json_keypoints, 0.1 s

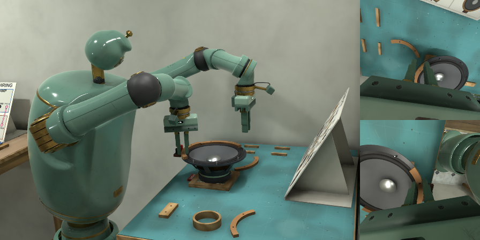R 382 82 117, 0 1 -100, -93 -36 -1, 15. L 566 225 164, 0 0 -100, 0 -100 0, 20. Base. Camera 939 -1210 616, -38 88 -27, 92 38 -7
{"right": {"points": [382.0, 81.3, 237.2, 398.7, 88.2, 117.3, 366.3, 75.8, 117.1]}, "left": {"points": [565.6, 225.5, 283.7, 565.7, 205.1, 163.8, 565.6, 244.8, 163.7]}, "base": [0.0, 0.0, 0.000]}

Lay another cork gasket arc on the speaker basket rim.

{"right": {"points": [382.9, 81.3, 237.1, 405.1, 90.8, 117.1, 359.5, 73.5, 117.2]}}
